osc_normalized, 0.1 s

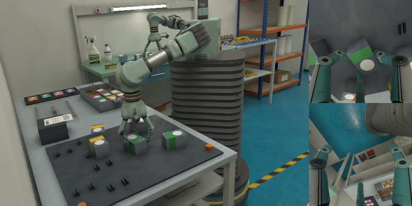R 384 -203 199, 0 0 -100, 10 100 0, 142, tips 0 -82 147, 71 41 147, -71 41 147. L 165 757 51, 0 0 -100, 53 85 0, 63, tips 0 42 147, 32 -20 146, -32 -20 146. Base. Camera -178 1504 478, 31 -89 -34, -95 -31 -8

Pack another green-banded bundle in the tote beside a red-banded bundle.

[0.000, 0.000, 0.000, 0.000, 0.000, 0.000, -1.00, 0.000, 0.000, 0.000, 0.000, 0.000, 0.000, 0.000, 0.000, 0.000, 0.000, 0.000, 0.000, 0.000, 0.000, 0.000, 0.34, 0.000, 0.000, 0.000, 0.009, 0.011, 0.005, -0.009, 0.011, 0.005, 0.000, 0.000, 0.000]
